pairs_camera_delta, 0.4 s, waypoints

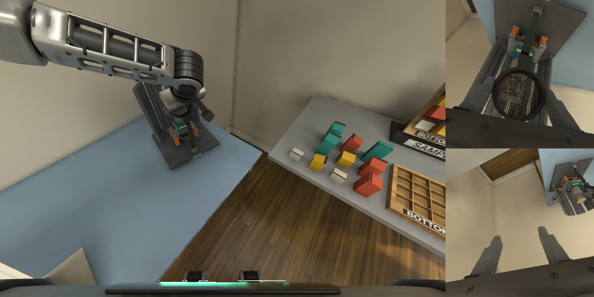R 407 -319 273, -46 6 89, -76 48 -43, 59. L -135 -137 487, -32 5 95, -81 50 -30, 79. Base. Head 0 50. Camera 537, 0 -64 -77

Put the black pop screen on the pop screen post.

R: position x=+0 y=+0 z=+0 rotation rx=+0.1 ry=+0.0 rz=+0.0 | L: position x=-7 y=+0 z=+5 rotation rx=-2.3 ry=+4.7 rz=-3.8 grip=-10 | base forward=+0 left=+0 turn_left=+0.0
